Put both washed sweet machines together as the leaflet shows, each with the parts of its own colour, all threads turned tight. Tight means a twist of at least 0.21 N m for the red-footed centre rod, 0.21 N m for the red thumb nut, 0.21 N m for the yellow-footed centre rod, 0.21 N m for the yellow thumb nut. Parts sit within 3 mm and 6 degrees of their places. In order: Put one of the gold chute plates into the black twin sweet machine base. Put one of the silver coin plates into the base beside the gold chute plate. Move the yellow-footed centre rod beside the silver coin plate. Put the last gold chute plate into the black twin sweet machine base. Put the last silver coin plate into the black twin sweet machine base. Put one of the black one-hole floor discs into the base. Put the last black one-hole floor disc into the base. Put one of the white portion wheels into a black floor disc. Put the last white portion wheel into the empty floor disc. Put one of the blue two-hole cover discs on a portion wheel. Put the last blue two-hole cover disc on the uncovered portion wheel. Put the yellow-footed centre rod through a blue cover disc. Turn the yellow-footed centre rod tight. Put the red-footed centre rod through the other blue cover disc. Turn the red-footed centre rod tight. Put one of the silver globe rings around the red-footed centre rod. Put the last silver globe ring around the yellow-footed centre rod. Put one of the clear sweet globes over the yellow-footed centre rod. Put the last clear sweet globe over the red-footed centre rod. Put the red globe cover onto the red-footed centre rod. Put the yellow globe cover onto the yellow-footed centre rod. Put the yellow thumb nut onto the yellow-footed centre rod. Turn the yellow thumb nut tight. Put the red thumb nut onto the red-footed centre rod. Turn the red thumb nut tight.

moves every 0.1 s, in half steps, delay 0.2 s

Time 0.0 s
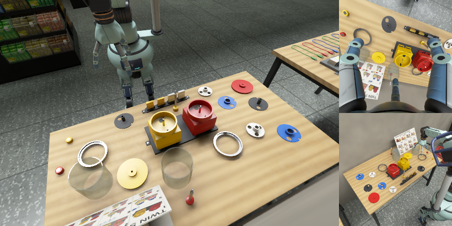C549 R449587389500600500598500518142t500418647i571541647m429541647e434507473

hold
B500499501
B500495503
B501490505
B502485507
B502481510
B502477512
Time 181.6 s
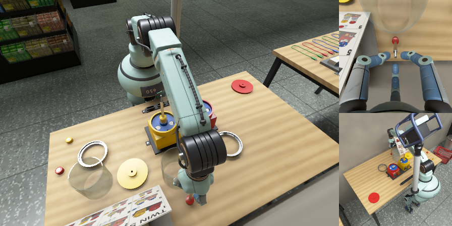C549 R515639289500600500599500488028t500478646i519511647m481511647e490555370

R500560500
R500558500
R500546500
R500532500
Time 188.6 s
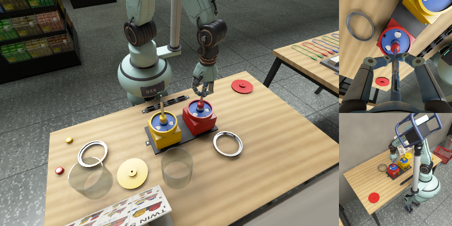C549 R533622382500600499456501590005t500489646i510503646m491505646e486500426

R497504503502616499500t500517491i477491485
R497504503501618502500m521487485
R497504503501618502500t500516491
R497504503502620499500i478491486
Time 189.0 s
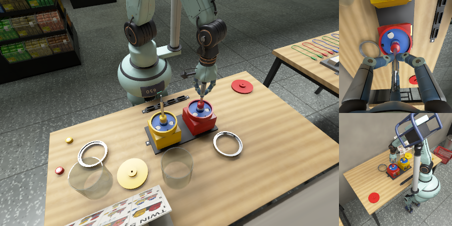C549 R533622382501600499532501595006t500488646i510503646m491505646e486500426

R497504503502618499500m521488485
R497504503502618499500
R497504503500618500500
R497504503501618502500
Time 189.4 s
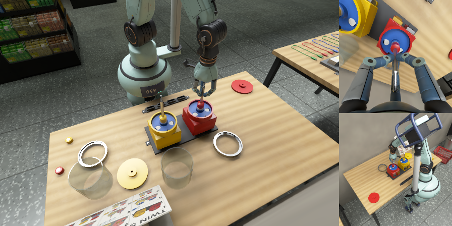C549 R533623382501600499594500534006t500489646i510504646m491506646e486500426

R497504503502620499500
R497504503502618499500t500514492i479491486m520486485
R497504503502618499500
R497504503502618499500
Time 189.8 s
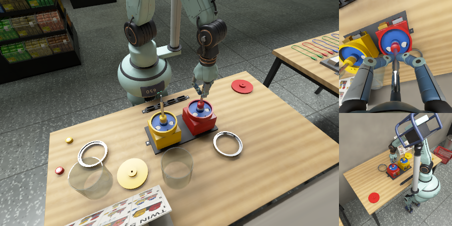C549 R533623382501600499586499448006t500489645i510504646m491506646e486500426

R497504503501620502500
R497504503501618502500i477491485
R497504503502618499500t500515492m520485485
R497504503502618499500
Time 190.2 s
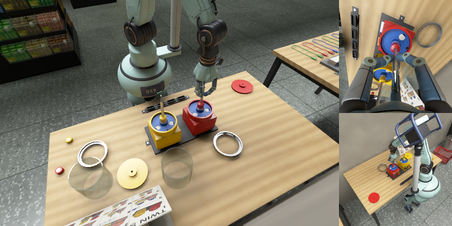C549 R533623382500600499524499403006t500489645i510504646m491506646e487500426

R497504503500618500500
R497504505500620500500
R497504505502620499500
R497504503502618499500
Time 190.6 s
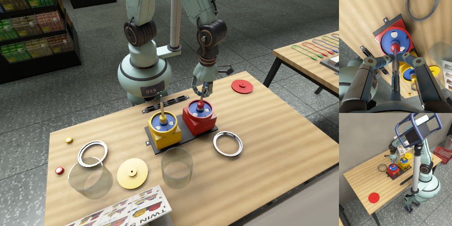C549 R533623382500600499441499419006t500489646i510504646m491506646e487500426

R497504503501618502500
R497504505501616502500
R497504503502596499500t500515492i477493486m519486486
R497504503502574499500
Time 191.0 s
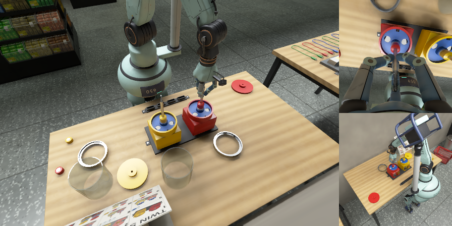C549 R533623382500600499400500506006t500489646i510504646m491505646e487500426

R497504505500540500500
Rt500515492
R497504503501502502500t500514492m518487487
hold
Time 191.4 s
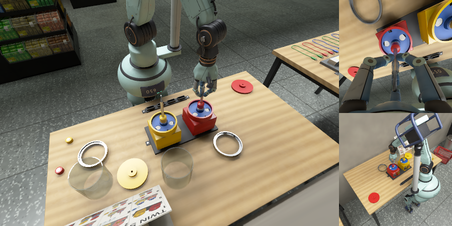C549 R533623382501600499413501548006t500488646i510504646m491505646e486500426

hold
R497504503500498500500t500511495i484494491m514490491
R499504502500490500500t500504498i494498497m505497497
R499504502502470501500t500499500i501501500m499501500
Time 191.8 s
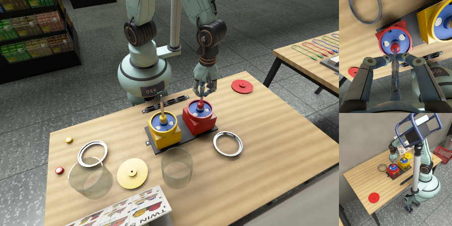C549 R533623382500600499413501549006t500488646i510504646m491505646e487500426

R499504502502444501500t500497500i503502500m497502500
R499504502501414502500t500495500i504502500m496503500
R499502502500392500500t500489500i510506500m490506500
R499502502500384500500t500491500i508506500m492505500
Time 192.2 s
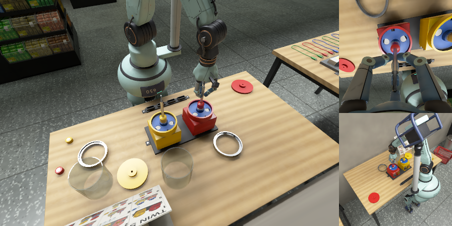C549 R533623382500600499402500520011t500485646i512505646m489506646e487500425

R500500500500386500500t500495500i505505500
R500500500500384500500
R500500500500382500500t500501500
R500500500500382500500
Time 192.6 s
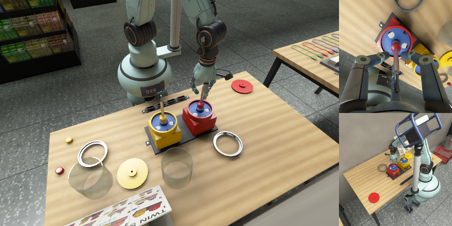C549 R533623383500600499421500438030t500476646i520511646m480511646e487500425

R500500500500384500500
R500500500500384500500
R500500500500384500500
R500500500500384500500
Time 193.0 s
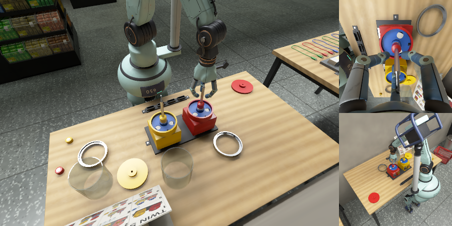C549 R533623383500600499488499401030t500477646i520512646m480511646e487500426

R500500500500384500500
R500500500500384500500
R500500500499384502500
R500500500499384502500
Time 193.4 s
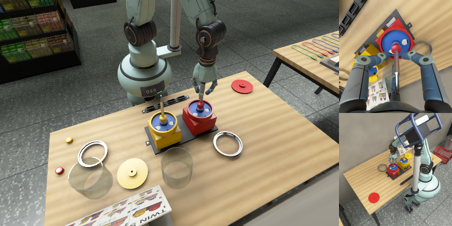C549 R533623383501600499570499428030t500477646i520512646m480511646e487500426

R500500500500382500500t500505500i496498500m504498500
R500500500500384500500
R500500500500382500500i496498500
R500502500500384500500t500503499i497498499m503498499
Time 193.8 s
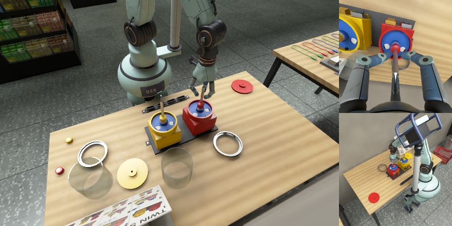C549 R533623383500600499598500519026t500480646i519511646m481511646e487500426

R500502500500384500500t500509496i488493494m512493494
R500500500500382500500t500503499i496497498m504498498
R500500500498384501500t500507497i491494495m509495495
R500500500498384501500t500515492i483490488m520489487
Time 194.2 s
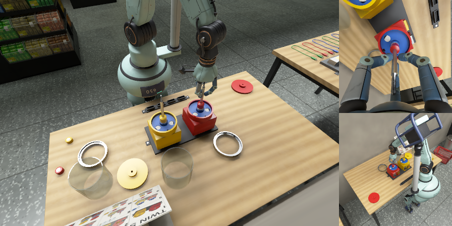C549 R533623383501600500547500588011t500486644i511506644m488507644e487500425

R501500502500386500500t500525484i473484477m530484476
R500498500500406500500i475485479
R501498502500434500500m527486478
R501498502500488500500
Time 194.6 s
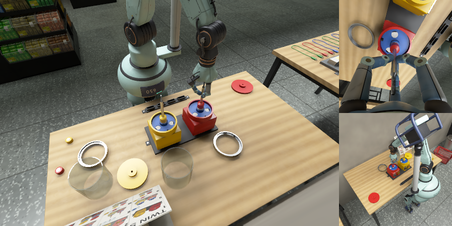C549 R532623383500600499473501596005t500487644i507504642m490505643e487500425

R501498504500542500500
R501498504500584500500
R501498502500608500500
R501498502500618500500
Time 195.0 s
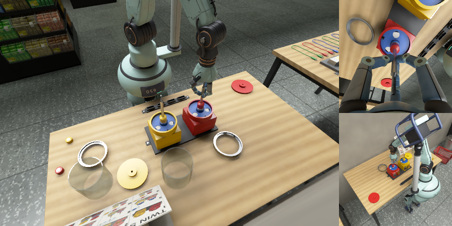C549 R533623382500600499461501592005t500488644i507504642m491506643e487500425

R501498502500618500500m525483478
R498498501502618499500
R498498501502616499500
R498498501500618500500
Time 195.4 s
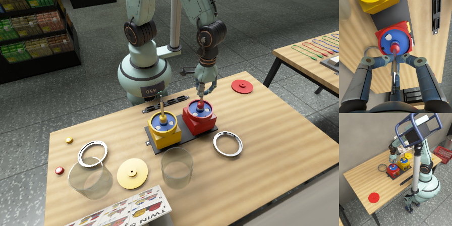C549 R533623383500600499553501585005t500488644i507504642m491506643e487500425

R498498501500618500500
R496498501500618500500
R496498501502618499500
R496498501502618499500
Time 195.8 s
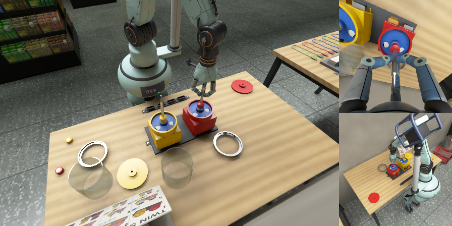C549 R533624383500600499599500513005t500489644i507504642m491507643e487500425

R494498502500618500500
R494498502500618500500i475485478m525481477
R494498502500618500500
R495498504500616500500
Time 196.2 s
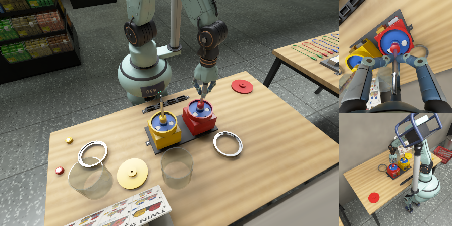C549 R533624382500600499572499430005t500489644i508505642m491507643e487500425

R495498504500618500500
R493498504502620499500
R493498506502618499500
R495498506500616500500m524480478
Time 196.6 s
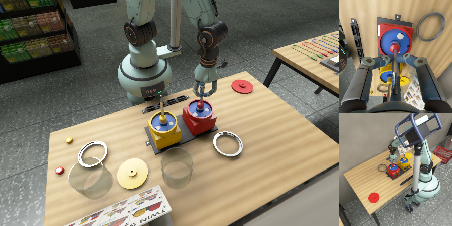C549 R533624382500600499491499400005t500489644i508505643m491507643e487500425

R495498506500620500500
R497498505500618500500
R497498505500618500500i472488477m521479479
R497498505500618500500
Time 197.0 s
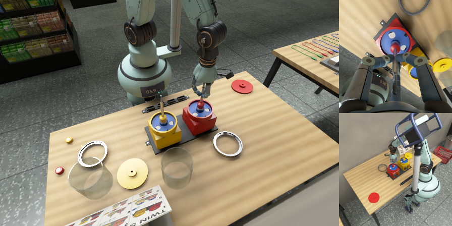C549 R533624382500600499417500444005t500489644i510503643m494508643e487500425

R497498505500614500500i471489477m519478480
R499498504500596500500
R499498504500570500500
R499498504500538500500
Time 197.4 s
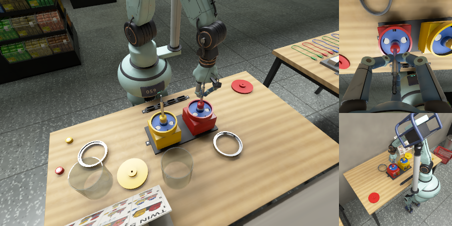C549 R533624382500600499404501526005t500488644i510502642m493507643e487500425

Rt501523484i471490477m519478480
hold
hold
R499498502500496500500t500513493i484494490m511490491
